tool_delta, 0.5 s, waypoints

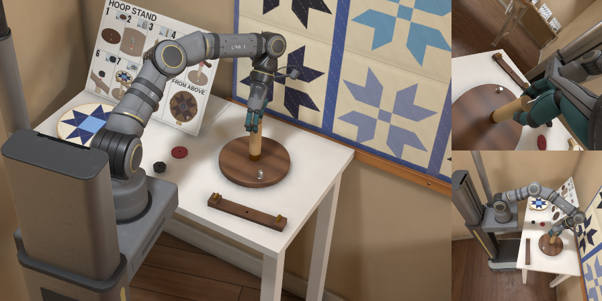R 98 1281 1555, -1 100 0, -42 0 -91, 26, tips 13 20 104, 20 58 105, 4 58 104. Base. Camera 1425, 1 66 75, 100 -1 0

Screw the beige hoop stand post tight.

R501500499500500411510t500494500i500505500m500506500 B500500500
